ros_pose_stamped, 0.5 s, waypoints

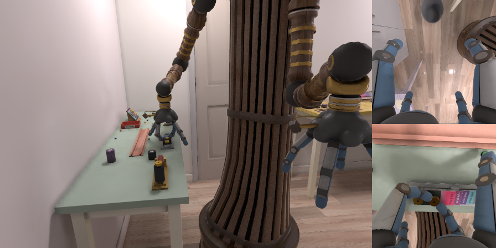R 316 -334 29, 0 0 -100, -100 -7 0, 20, tips 0 -19 163, 137 0 165, 1 20 163, -132 0 169. L 492 465 147, 0 0 -100, 0 -100 0, 195, tips 0 110 179, 110 0 179, 0 -110 179, -110 0 179. Base. Camera 1095 537 445, -70 -65 -27, -67 74 -4
right_pose: {position: {x: 0.3163, y: -0.3338, z: 0.0295}, orientation: {x: -0.731, y: 0.683, z: -0.001, w: 0.002}}
right_gripper: {position: 0.0195}
right_thumb: {thumb_x: 0.0000, thumb_y: -0.0192, thumb_z: 0.1626}
right_index: {index_x: 0.1374, index_y: 0.0002, index_z: 0.1651}
right_middle: {middle_x: 0.0009, middle_y: 0.0199, middle_z: 0.1627}
right_ring: {ring_x: -0.1316, ring_y: -0.0001, ring_z: 0.1689}
left_pose: {position: {x: 0.4921, y: 0.4652, z: 0.1467}, orientation: {x: 1.000, y: 0.000, z: -0.001, w: 0.000}}
left_gripper: {position: 0.1954}
left_thumb: {thumb_x: 0.0000, thumb_y: 0.1097, thumb_z: 0.1788}
left_index: {index_x: 0.1098, index_y: 0.0000, index_z: 0.1788}
left_middle: {middle_x: 0.0000, middle_y: -0.1098, middle_z: 0.1788}
left_ring: {ring_x: -0.1098, ring_y: 0.0000, ring_z: 0.1788}
base: {forward: 0.0000, left: 0.0000, turn_left: 0.000}

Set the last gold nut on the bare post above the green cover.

right_pose: {position: {x: 0.3172, y: -0.3358, z: 0.0359}, orientation: {x: -0.867, y: 0.498, z: 0.001, w: 0.000}}
right_gripper: {position: 0.0242}
right_thumb: {thumb_x: 0.0000, thumb_y: -0.0216, thumb_z: 0.1621}
right_index: {index_x: 0.1394, index_y: 0.0002, index_z: 0.1630}
right_middle: {middle_x: 0.0007, middle_y: 0.0223, middle_z: 0.1622}
right_ring: {ring_x: -0.1346, ring_y: -0.0001, ring_z: 0.1669}
left_pose: {position: {x: 0.4920, y: 0.4652, z: 0.1469}, orientation: {x: 1.000, y: 0.000, z: -0.001, w: 0.000}}
base: {forward: 0.0000, left: 0.0001, turn_left: 0.000}
